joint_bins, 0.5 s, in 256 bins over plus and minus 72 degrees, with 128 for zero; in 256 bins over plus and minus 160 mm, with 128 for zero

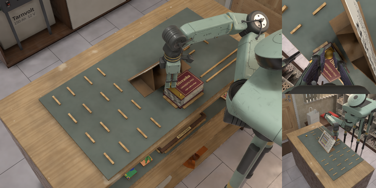R joints 66 107 -63 130 -59 98 -159, 539 27 111, 0 0 -100, 76 -65 0, 24. Torso joints 600. Base. Camera 20 752 1198, 41 -44 -80, -73 -68 -1

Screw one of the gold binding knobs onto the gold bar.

128 128 127 129 127 127 130 26 128 128 128 128
